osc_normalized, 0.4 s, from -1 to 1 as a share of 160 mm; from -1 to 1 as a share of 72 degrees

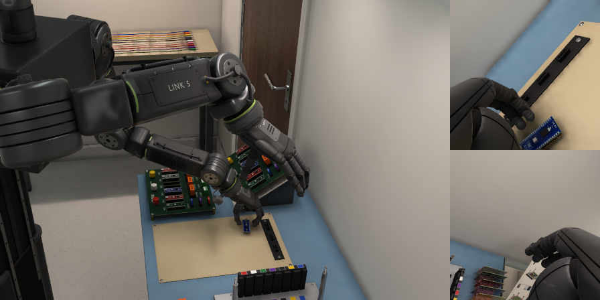R 560 -101 502, 0 0 -100, 100 0 0, 81, tips 13 -10 103, 18 89 104, 3 90 105, -11 90 102, -24 88 86. L 450 340 24, 0 0 -100, -96 -27 0, 31, tips 13 -17 104, 20 -61 105, 5 -60 105, -8 -34 55, -18 -33 50. Base. Camera 640 -829 1020, -19 82 -54, 97 24 3

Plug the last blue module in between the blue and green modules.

[0.000, 0.000, 0.000, 0.000, 0.000, 0.000, -1.00, 0.000, 0.000, 0.000, 0.000, 0.000, 0.000, 0.000, 0.000, 0.000, 0.000, 0.000, 0.000, 0.000, 0.000, 0.000, 0.001, 0.002, -0.036, 0.000, 0.001, -0.002, 0.54, 0.001, -0.028, 0.000, 0.000, 0.034, 0.000, 0.000, 0.039, 0.000, 0.000, 0.000, 0.000, 0.000, 0.000, 0.000, 0.000, 0.000, 0.000]
